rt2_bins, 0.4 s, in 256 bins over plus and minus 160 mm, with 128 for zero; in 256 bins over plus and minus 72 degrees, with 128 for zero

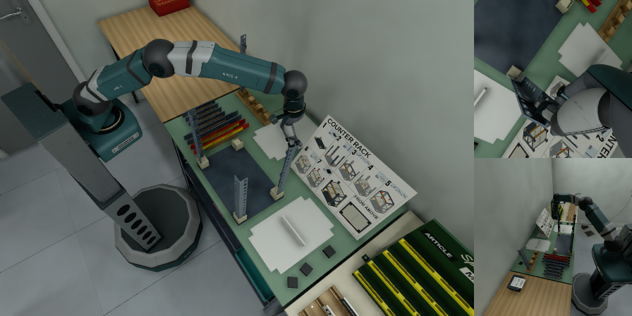R 420 -596 1178, -14 -69 -71, 38 63 -68, 0, tips 37 58 115, 21 43 117, 5 41 112. Base. Camera -94 -798 1908, 40 37 -84, 68 -73 0

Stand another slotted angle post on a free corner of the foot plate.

0 131 130 116 128 127 128 255 128 128 128 128 128 128 128 128 128 128 128 128
